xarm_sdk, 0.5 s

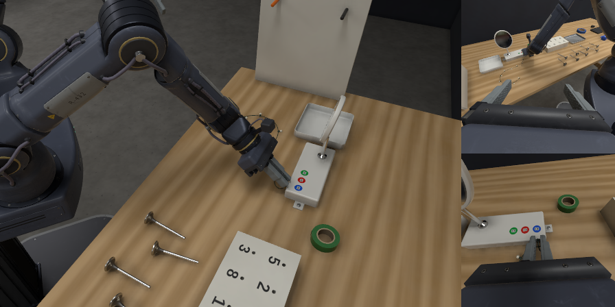R 619 -355 44, 49 -58 -64, -76 -65 0, 9. L 427 108 309, 17 -84 -52, -99 -16 -6, 110. Camera 238 -822 685, 32 65 -69, 90 -43 2
right.set_servo_cartesian([619.3, -354.6, 43.8, 179.9, -49.9, -49.7])
right.set_gripper_position(67)
left.set_servo_cartesian([426.6, 108.5, 309.4, -173.1, -58.2, -86.9])
left.set_gripper_position(850)

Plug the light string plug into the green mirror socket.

right.set_servo_cartesian([621.0, -355.5, 54.0, 179.8, -49.1, -50.0])
right.set_gripper_position(0)
left.set_servo_cartesian([426.6, 108.1, 309.4, -173.0, -58.2, -87.0])
